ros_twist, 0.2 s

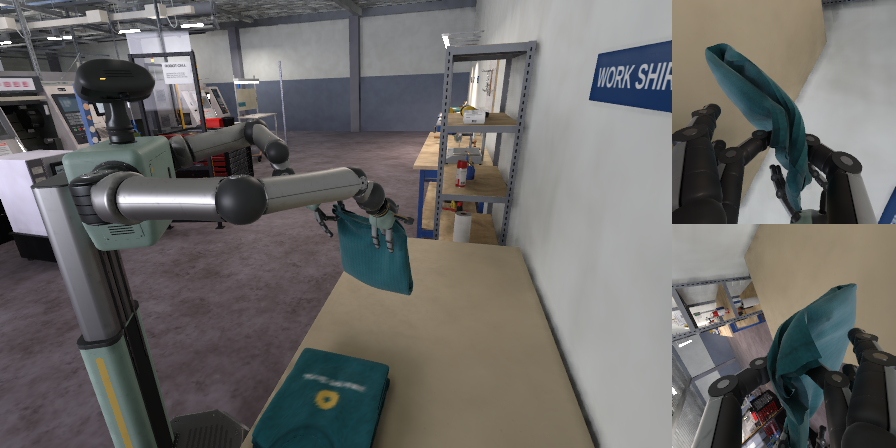R 805 -94 408, 49 61 -62, -48 -41 -78, 3, tips 0 -13 143, 23 78 145, 0 8 144, -23 78 145. L 669 60 405, 78 0 -62, 62 13 77, 3, tips 0 14 143, 23 -78 145, 0 -6 142, -23 -77 145. Base. Camera 454 -1083 822, 16 92 -36, 98 -18 -3

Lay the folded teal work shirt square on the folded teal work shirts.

right_twist: {linear: {x: 0.001, y: -0.001, z: -0.001}, angular: {x: 0.00, y: 0.00, z: 0.00}}
right_gripper: {position: 0.000}
right_thumb: {thumb_x: 0.000, thumb_y: 0.000, thumb_z: 0.000}
right_index: {index_x: 0.000, index_y: 0.000, index_z: 0.000}
right_middle: {middle_x: 0.000, middle_y: 0.000, middle_z: 0.000}
right_ring: {ring_x: 0.000, ring_y: 0.000, ring_z: 0.000}
left_twist: {linear: {x: 0.001, y: -0.001, z: -0.001}, angular: {x: 0.00, y: 0.00, z: 0.00}}
left_gripper: {position: 0.000}
left_thumb: {thumb_x: 0.000, thumb_y: 0.000, thumb_z: 0.000}
left_index: {index_x: 0.000, index_y: 0.000, index_z: 0.000}
left_middle: {middle_x: 0.000, middle_y: 0.000, middle_z: 0.000}
left_ring: {ring_x: 0.000, ring_y: 0.000, ring_z: 0.000}
cmd_vel: {linear: {x: -0.098, y: -0.232}, angular: {z: 0.21}}
